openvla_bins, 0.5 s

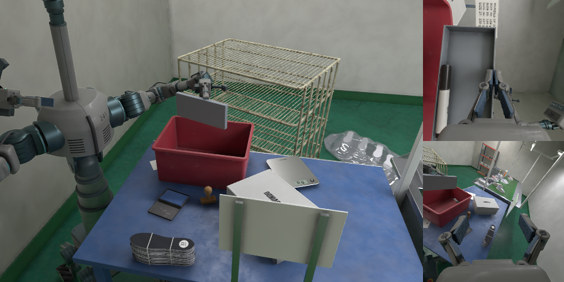R -453 -106 884, 98 9 16, 15 12 -98, 96. L -23 -179 1340, 5 53 -85, 0 -85 -53, 2. Base. Camera 1662, 0 -85 -53

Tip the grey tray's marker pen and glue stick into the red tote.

128 128 128 128 128 128 255 142 132 158 69 109 159 0 128 128 128
